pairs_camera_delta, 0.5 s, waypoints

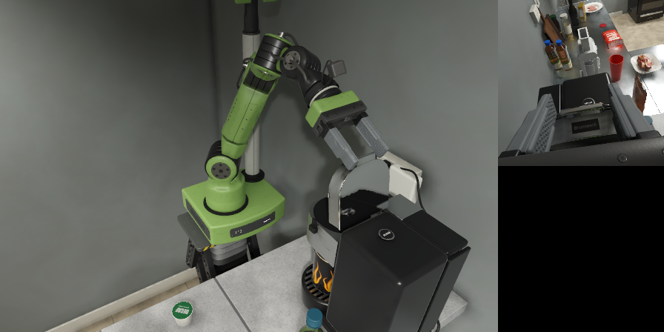R 204 -21 668, 46 80 -39, -86 31 -40, 61. Camera 1897, -1 -83 -55

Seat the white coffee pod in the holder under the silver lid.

position x=-59 y=-2 z=+59 rotation rx=+5.2 ry=+4.1 rz=+6.9
